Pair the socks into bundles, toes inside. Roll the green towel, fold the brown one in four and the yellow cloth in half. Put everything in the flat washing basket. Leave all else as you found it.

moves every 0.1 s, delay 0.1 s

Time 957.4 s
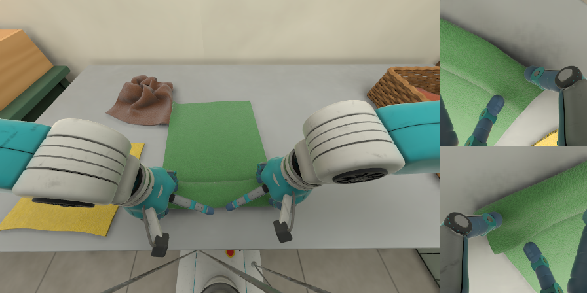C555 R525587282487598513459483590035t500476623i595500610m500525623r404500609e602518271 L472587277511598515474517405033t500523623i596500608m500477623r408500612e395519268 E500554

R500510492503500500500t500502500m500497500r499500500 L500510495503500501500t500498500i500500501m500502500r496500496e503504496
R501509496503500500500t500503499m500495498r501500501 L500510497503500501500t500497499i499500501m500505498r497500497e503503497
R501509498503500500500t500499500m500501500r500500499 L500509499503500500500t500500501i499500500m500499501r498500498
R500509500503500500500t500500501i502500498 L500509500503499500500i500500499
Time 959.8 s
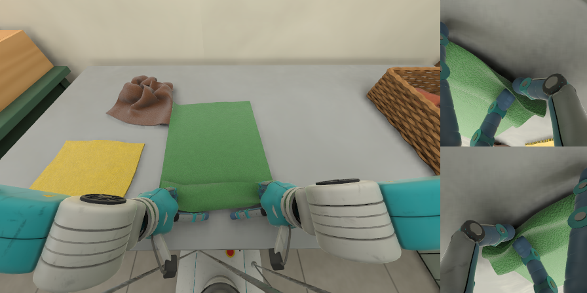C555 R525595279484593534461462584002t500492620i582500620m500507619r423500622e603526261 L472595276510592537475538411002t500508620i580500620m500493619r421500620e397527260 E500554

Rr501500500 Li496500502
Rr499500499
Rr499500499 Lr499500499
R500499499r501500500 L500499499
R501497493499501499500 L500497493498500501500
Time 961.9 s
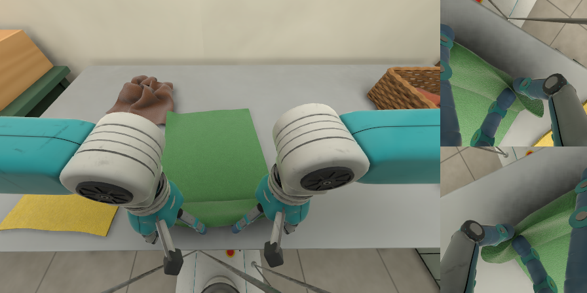C555 R525586272508599489463513592002t500491620i583500619m500506618r425500622e592524271 L473586268493599488477487404001t500509620i576500622m500494619r425500622e405524268 E500554

R499497510487502495500 L500496511486498503500
R499497511487502495500 L500497512487498503500
R500498511487502495500 L500498511487498503500
R499499512487502496500 L499500511486498503500
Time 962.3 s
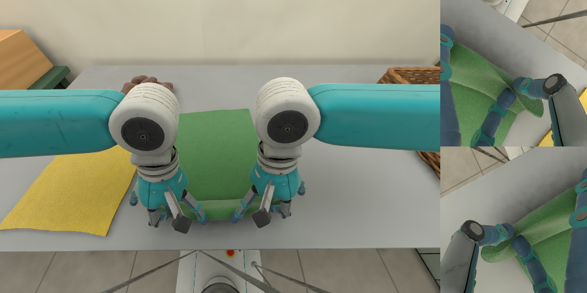C555 R525585276515594470468534588002t500491621i583500619m500506618r425500622e586522275 L473585272490594468480467408001t500509620i576500622m500494619r425500622e410523272 E500554

R499501512486502495500 L499501512485497503500
R499503514486503495500 L499502514485497503500
R499504514486503495500 L500503514485497503500
R500504513486503496500 L500505513486497503500
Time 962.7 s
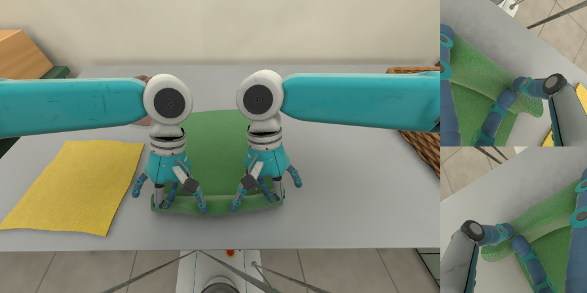C555 R525586281520584450474554580002t500491621i583500619m500506618r425500622e576521278 L472585277487584447486446417001t500509621i576500622m500495618r425500622e417522275 E500554

R500505512486503496500 L499506512486497503500
R500508511487503496500 L499508510487497502500
R500510509489503496500 L499509509489496502500
R500508506491503497500 L499508507491497502500
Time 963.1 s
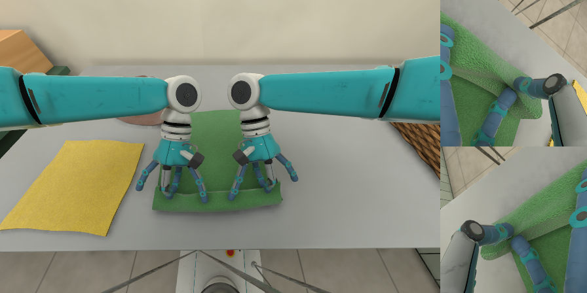C555 R524589286522571433481571568001t500491621i583500619m500505618r425500622e561519280 L472589282488571430491429430001t500509621i576500622m500495618r425500622e429521277 E500554

R500507504493503498500 L499506505492498501500
R501505503494502498500 L499505502493498501500
R501503497496501499500 L499504497496498501500m500523482
R501503492499501499500 L499503492
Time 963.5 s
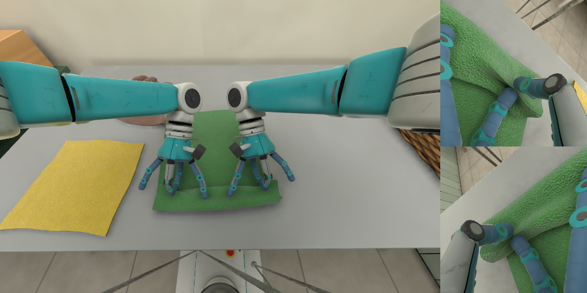C555 R524591288521562425485578560001t500491621i583500619m500505617r425500622e544515278 L472591284490562422495421439001t500509621i576500622m500495618r425500622e439520278 E500554

R503503493t500520486 L500502493
hold
hold
hold
